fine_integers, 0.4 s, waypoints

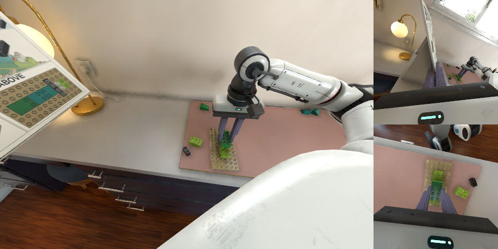R 322 -312 75, 0 0 -100, 59 81 0, 30. L 317 329 385, 66 -72 -22, -56 -66 50, 3. Base. Camera 140 -41 440, 61 -36 -71, -50 -86 0
32151,-31190,7473,-9688,-29849,14,3038,31675,32898,38479,19613,-2879,12213,273,0,0,0

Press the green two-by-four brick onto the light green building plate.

32320,-31276,6652,-9559,-29891,14,15,31666,32898,38605,19484,-2856,12301,21,-1,-1,1
